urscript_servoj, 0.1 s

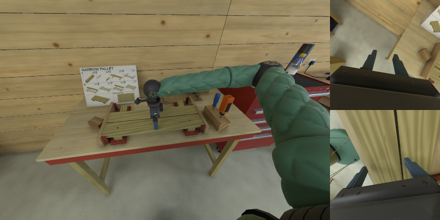R joints 95 35 -98 123 -93 84 -1, 607 -26 97, 6 -1 -100, 100 -2 6, 104. L joints 91 109 -71 129 -99 80 41, 500 661 302, 51 18 -84, 34 -94 0, 46. Torso joints 602. Base. Head -9 39. Camera 144 -9 552, 76 -12 -63, -16 -99 0
servoj([1.6568, 0.6089, -1.7114, 2.1496, -1.6240, 1.4628, -0.0115]) # right
rq_move(15) # right
servoj([1.5951, 1.9001, -1.2446, 2.2562, -1.7248, 1.4020, 0.7093]) # left
rq_move(149) # left
set_torso([0.602])
set_base([0.000, 0.000, 0.0000])
set_head([-0.1558, 0.6812])

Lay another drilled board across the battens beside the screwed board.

servoj([1.7098, 0.6660, -1.6914, 2.1735, -1.5598, 1.4911, 0.0419]) # right
rq_move(21) # right
servoj([1.5980, 1.8976, -1.2370, 2.2551, -1.7202, 1.4109, 0.7089]) # left
set_torso([0.598])
set_base([0.000, 0.000, -0.0003])
